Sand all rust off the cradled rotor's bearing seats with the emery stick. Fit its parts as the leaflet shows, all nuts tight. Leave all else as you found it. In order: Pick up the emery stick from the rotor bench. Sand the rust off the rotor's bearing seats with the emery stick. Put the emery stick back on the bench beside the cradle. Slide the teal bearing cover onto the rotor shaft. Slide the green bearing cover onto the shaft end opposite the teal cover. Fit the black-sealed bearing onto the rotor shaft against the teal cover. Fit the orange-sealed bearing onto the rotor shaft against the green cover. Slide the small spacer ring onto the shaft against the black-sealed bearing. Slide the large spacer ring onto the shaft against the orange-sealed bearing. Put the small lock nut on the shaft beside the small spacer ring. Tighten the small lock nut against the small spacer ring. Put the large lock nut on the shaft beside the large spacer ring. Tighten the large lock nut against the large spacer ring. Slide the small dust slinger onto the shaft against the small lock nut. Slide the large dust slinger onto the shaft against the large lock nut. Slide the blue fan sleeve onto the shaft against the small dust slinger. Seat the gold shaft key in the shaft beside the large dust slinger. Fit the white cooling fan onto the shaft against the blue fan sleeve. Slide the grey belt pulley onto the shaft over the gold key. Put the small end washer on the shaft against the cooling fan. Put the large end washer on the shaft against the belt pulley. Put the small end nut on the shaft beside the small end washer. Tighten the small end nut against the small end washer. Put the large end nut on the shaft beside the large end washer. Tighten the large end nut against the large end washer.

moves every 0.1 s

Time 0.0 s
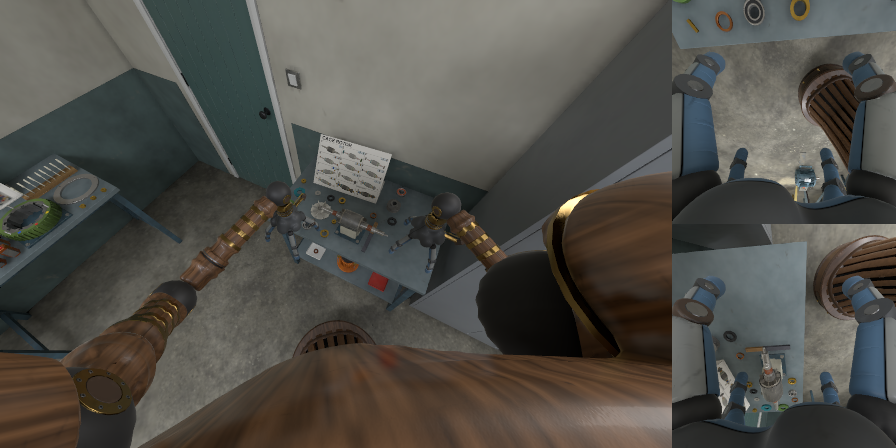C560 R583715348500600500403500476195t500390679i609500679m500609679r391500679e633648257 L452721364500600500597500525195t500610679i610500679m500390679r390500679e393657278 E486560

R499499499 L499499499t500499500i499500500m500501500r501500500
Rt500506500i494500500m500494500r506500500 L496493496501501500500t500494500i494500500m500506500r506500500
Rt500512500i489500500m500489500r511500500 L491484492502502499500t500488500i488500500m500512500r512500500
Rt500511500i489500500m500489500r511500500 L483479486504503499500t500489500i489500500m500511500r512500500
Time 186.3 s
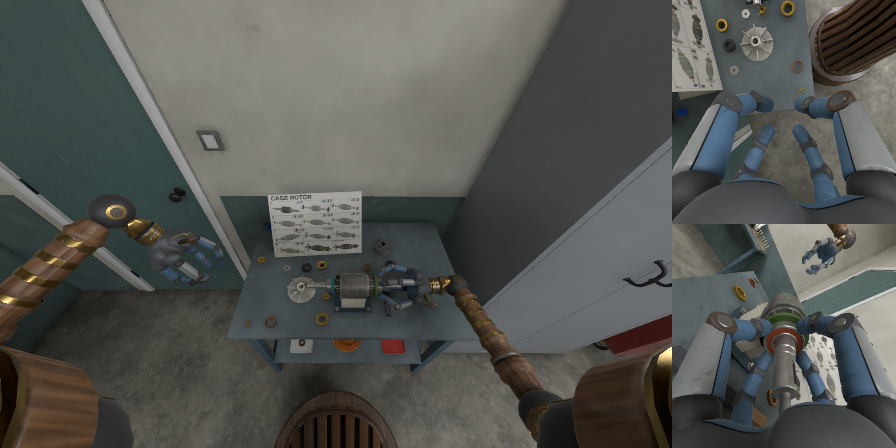C546 R543699358400500499499469595055t500463678i538500678m500538678r463500678e618666260 L402657346542591500554475420048t500533679i533500679m500466679r467500679e337613250 E500546

Rt500499500i501500500m500501500r499500500 L537514513496501503500
R500500499t500498500i501500500m500501500r498500500 L545517516495501504500e509502547
R503500499t500498500i501500500m500501500r498500500 L549519516496501504500e513502551
R509500498t500497500i502500500m500502500r497500500 L549518516497501504500e516503551
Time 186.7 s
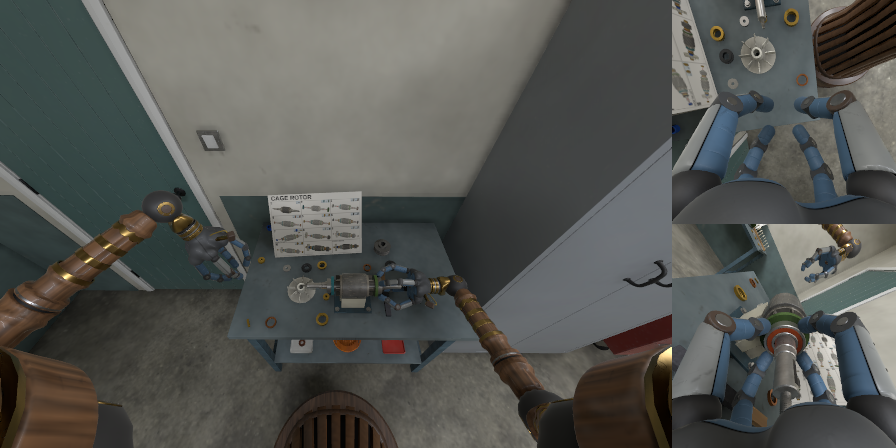C546 R543699357400500499499469595060t500461678i541500678m500540678r461500678e618666259 L419665353537593493555472421048t500533679i533500679m500466679r467500679e341614269 E500546

R521499498t500497500i503500500m499504500r496500500 L550518516497501504500
R532499499i503500499 L550517516497501504500
R537499499t500497500i502500500m500503500r497500500e513490506 L550517516498501505500
R537500499i502500500m500502500r497500500e514489507 L550517516499501505500
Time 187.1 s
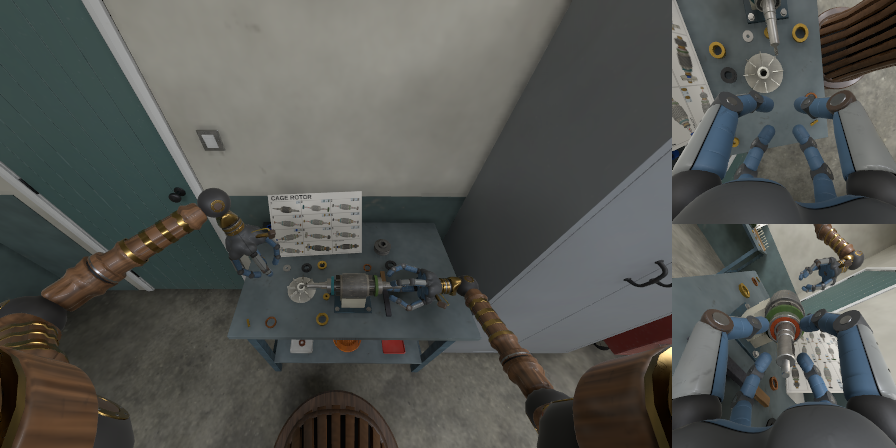C546 R555699357400500499499469595067t500457678i544500678m500544678r457500678e622664260 L441673360531594487555471422048t500533679i533500679m500466679r467500679e350616292 E500546

R536499499500500500500t500498501r498500501e513489508 L550516516500501504500
R533498499t500501501i499500501m500498500r501500501e513489508 L549516516500501504500
R526492499498500496500t500507501i493500501m500496501r507500501e515488502 L549516516500501505500
R518485500496501492500t500505500i491500500m500496500r505500500e518487494 L549516516501501505500
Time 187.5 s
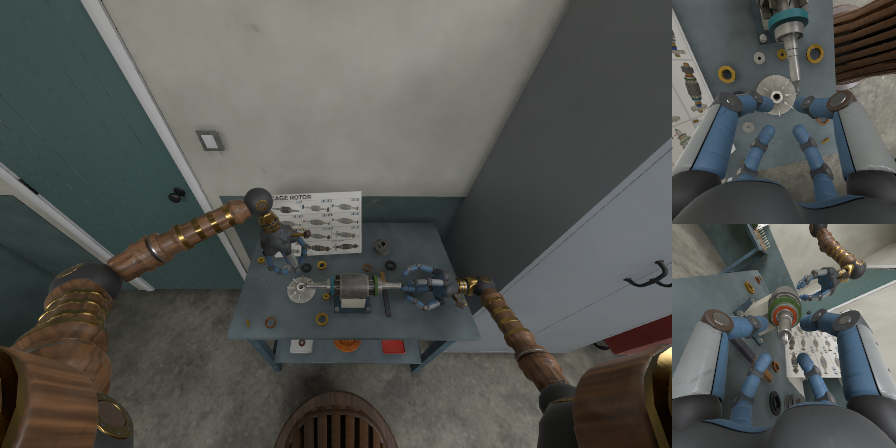C546 R568699357400501499499470595068t500456679i544500679m500544679r456500679e628659261 L459680367524596485556473421048t500533679i533500679m500466679r467500679e366617312 E500546

R510478500495502488500t500506500i495500500m500495500r505500500 L549515516502502504500
R503474500494503484500i496500500m500494500r504500500 L548515516502502504500e545498537
R499471500493503483500t500501500i499500500m500498500r501500500 L548515516503501504500
R498471500493504484500t500504498i493500498m500494498r506500498 L548515517504501504500
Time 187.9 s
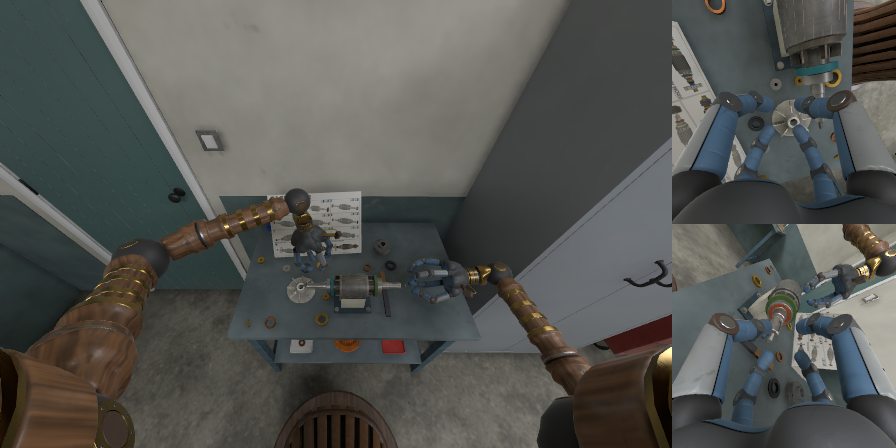C546 R571690358402521502497478598055t500463679i537500679m500538679r462500679e638651254 L481687375517597485555478420048t500533679i533500679m500466679r467500679e385617328 E500546

R499472500493505484500t500501500i499500500m500498500r502500500 L549516516504502504500
R502473499493505484500e528468498 L549516516504502504500e553497525
R507474497493505485500e529464501 L548516516505502504500e553496522
R511474496493505485500 L548516516506502504500e554497518
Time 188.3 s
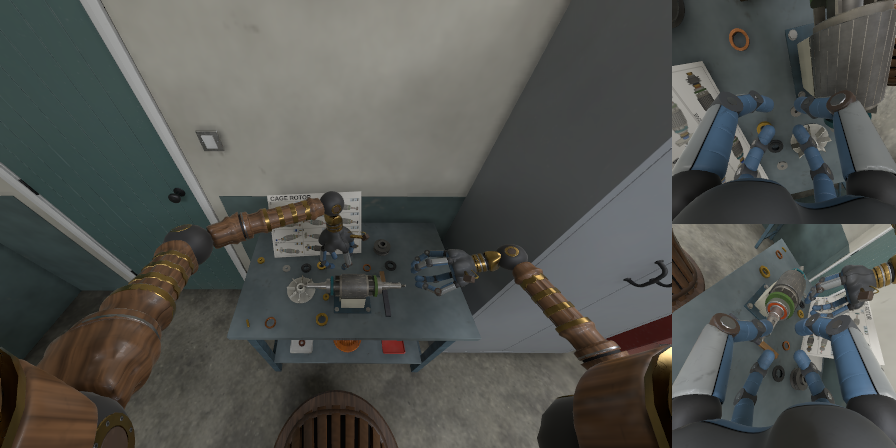C546 R573679358412547505500491600052t500464679i535500679m500536679r464500679e650638251 L505696383508599489554486417048t500533679i533500679m500466679r467500679e408616339 E500546

R516476495492505485500 L548517515506502503500e556499514
R520477493492505485500 L547517515506502503500e557498510
R523478492492506485500 L546520515506502503500e559499506
R523479490493506485500 L543522514506502503500e558501502
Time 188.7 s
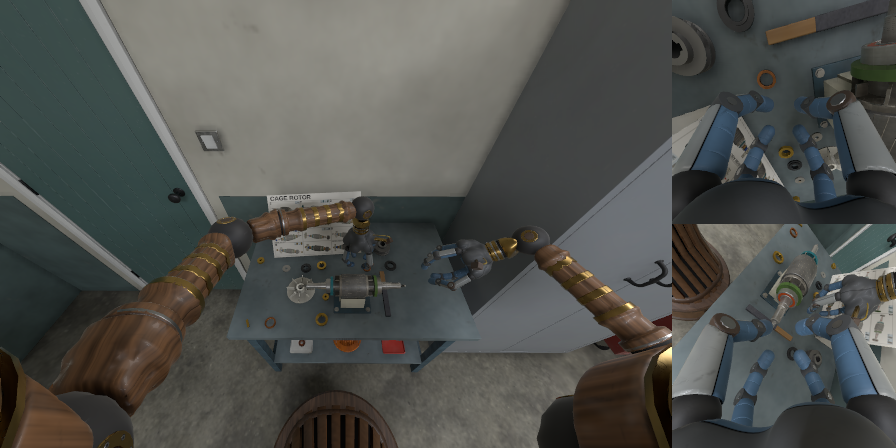C546 R581671356424565504507501600052t500464679i535500679m500536679r464500679e661620251 L523703389503600494552494415048t500533679i533500679m500466679r467500679e433615344 E500546

R522479489493505484500 L531521509505501502500e545502499
R521479488493505484500 L517516505504501500500e526504497
R519478486493505484500 L504509503
R518479485494505484500
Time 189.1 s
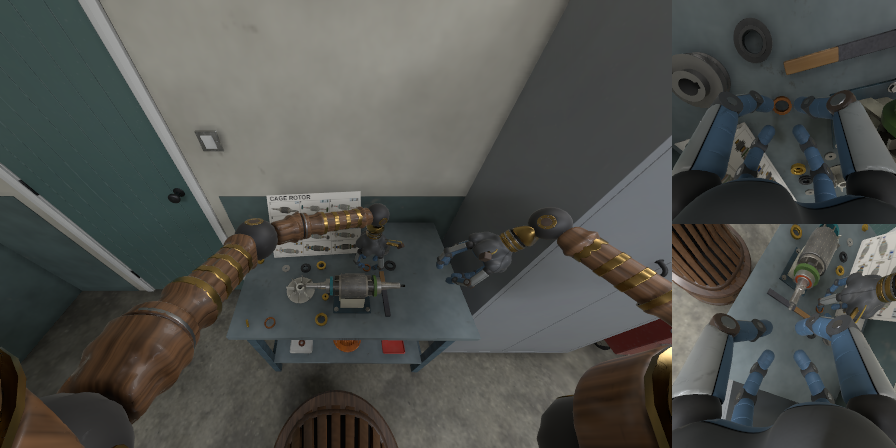C546 R591663351442581503517509598052t500464679i535500679m500536679r464500679e667600251 L535712393499600499551499414048t500533679i533500679m500466679r467500679e446617344 E500546

R514483488495504487500
R510488491496503491500
R506494495498501495500
hold
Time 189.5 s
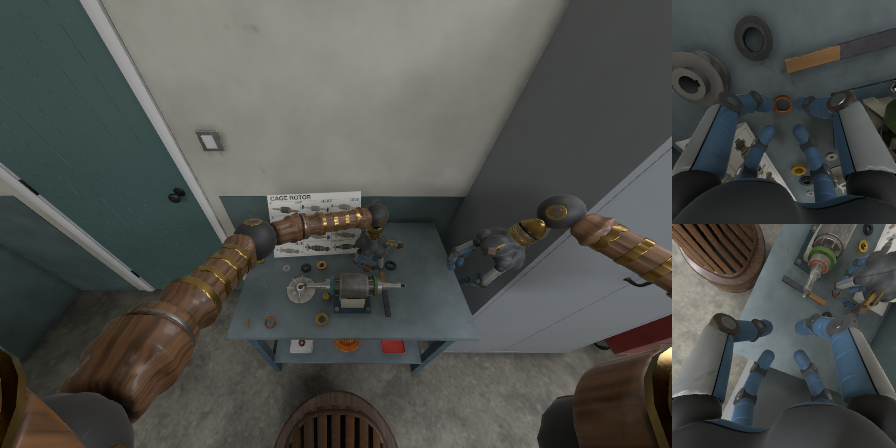C546 R598657347457590500524511596052t500464679i535500679m500536679r464500679e670589251 L535712394500600500551500414048t500533679i533500679m500466679r467500679e446617344 E500546

hold
hold
hold
hold
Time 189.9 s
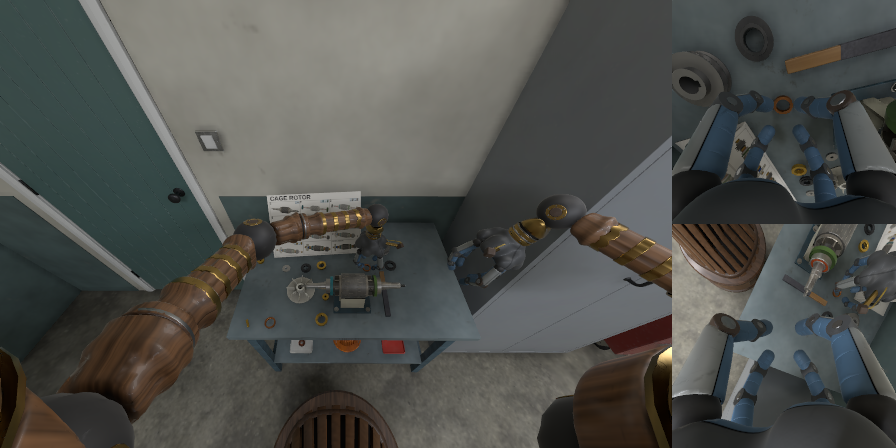C546 R598657347458591500524511596052t500464679i535500679m500536679r464500679e670589251 L535712394500600500551500414048t500533679i533500679m500466679r467500679e445617344 E500546

R498499498 L499498499
R497499498
hold
hold
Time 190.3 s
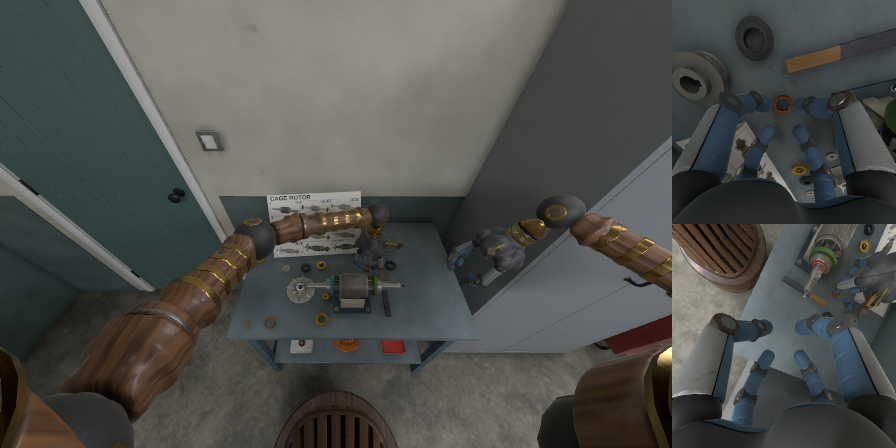C546 R598657347458591500524511596052t500464679i535500679m500536679r464500679e670589251 L535712394500600500551500414048t500533679i533500679m500466679r467500679e445617344 E500546

R499498499
hold
R499499499 L498504499
L497514499
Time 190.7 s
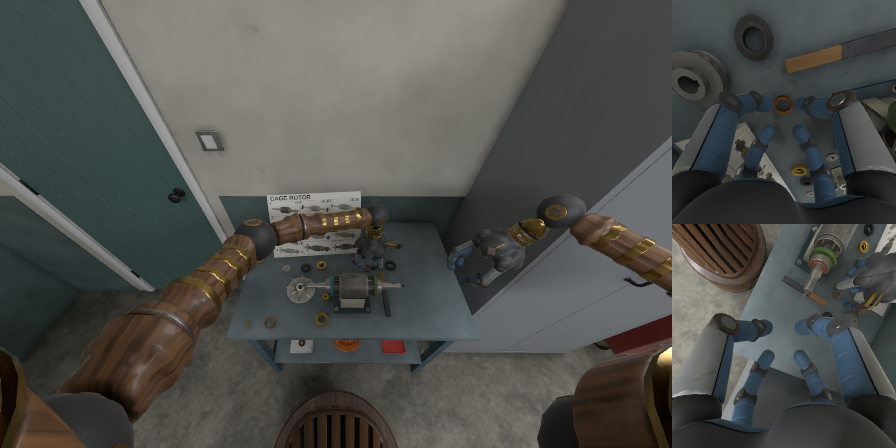C546 R598656347458591500524511596052t500464679i535500679m500536679r464500679e670589252 L534713394500600500551500414048t500533679i533500679m500466679r467500679e445617344 E500546

L497522500
L498525500
L498520500
L498511499
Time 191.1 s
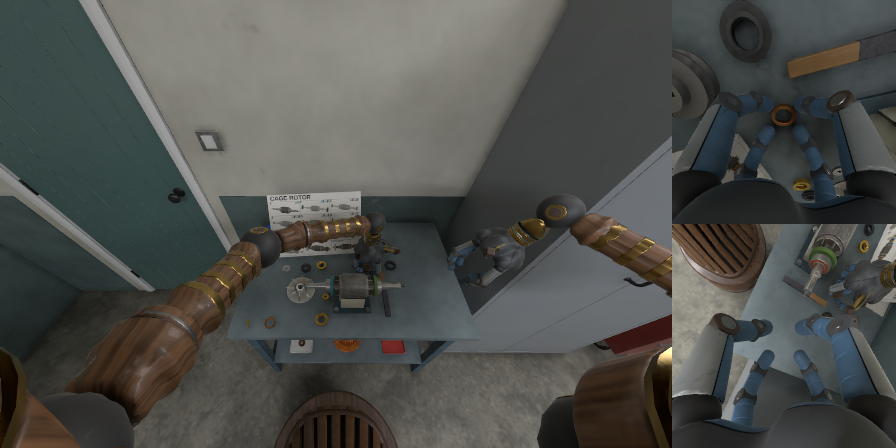C546 R598657347458591500524511596052t500464679i535500679m500536679r464500679e670589251 L534723395500600500551500414047t500533679i533500679m500466679r467500679e448622341 E500546

L499504498
Lt500497500i498500500m500503500r503500500
Lt500492500i492500500m500508500r505500500
L499502499500500500500i490500500m500510500
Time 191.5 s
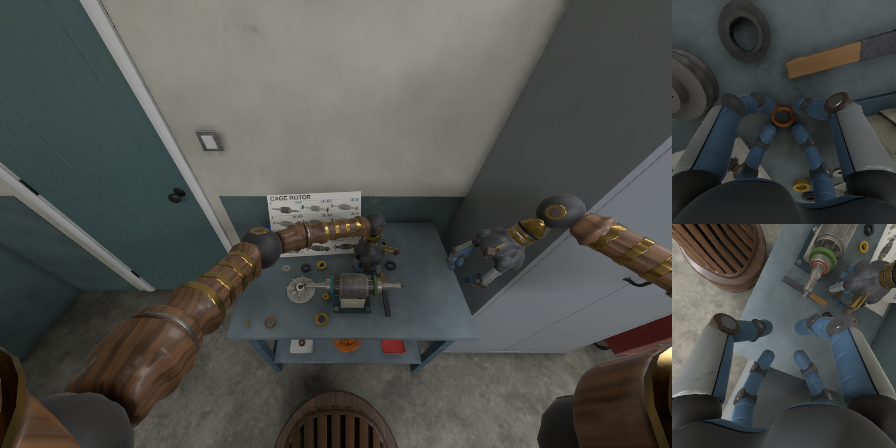C546 R598656347458591500524511596052t500464679i535500679m500536679r464500679e670589252 L534723395500600500551500414041t500530679i531500679m500469679r470500679e449622341 E500546

Li495500500m500505500r505500500
Li496500500m500504500r505500500
Li498500499m500502499r501500499
Lt500494497i491500496m500509496r506500496
hold
L498501498i492500497r506500498
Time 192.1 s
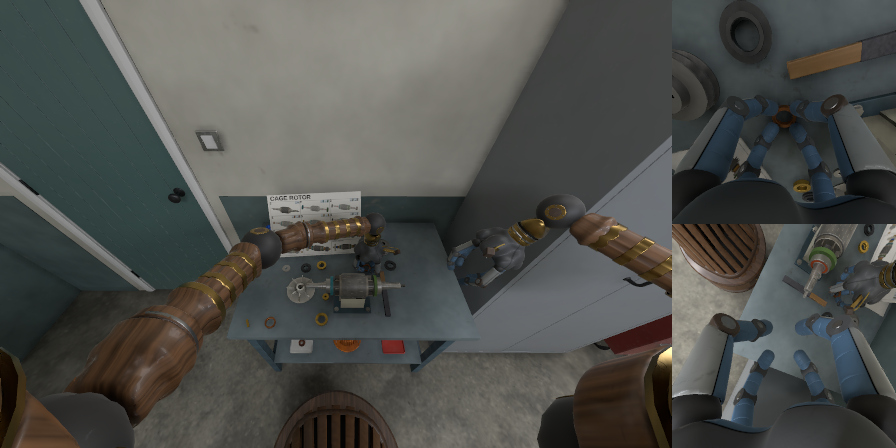C546 R598657347458591500524511596052t500464679i535500679m500536679r464500679e670589252 L534723395500600500551500414031t500525678i525500678m500475679r474500677e449622341 E500546

L498499498i493500497m501507497r505500499
L498497498
L499493498e503494503
L499489499
